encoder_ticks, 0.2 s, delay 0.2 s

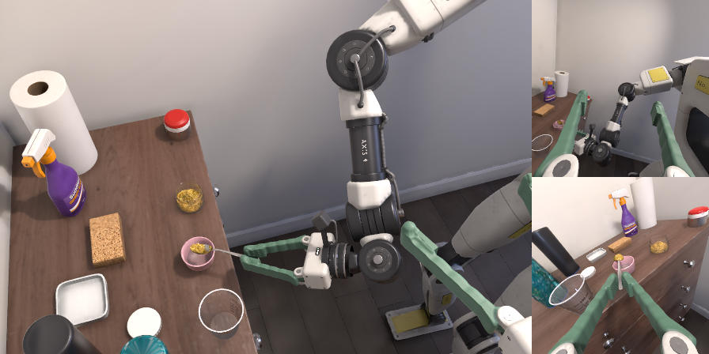R joints 76 -1 -122 70 20 -101 -56, 620 -77 71, 85 -44 -29, -50 -85 -18, 7. L joints 49 60 -20 127 -39 32 -99, 427 143 483, 5 -100 -7, -99 -6 15, 124. Torso joints 536. Camera 706 338 905, -16 -57 -80, -96 28 0
2914,2034,659,2843,2275,904,1409,7,2607,2728,1817,3493,1602,2413,924,124,536

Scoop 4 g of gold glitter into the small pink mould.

2939,2139,707,3003,2369,985,1510,0,2608,2728,1816,3493,1602,2413,924,124,536
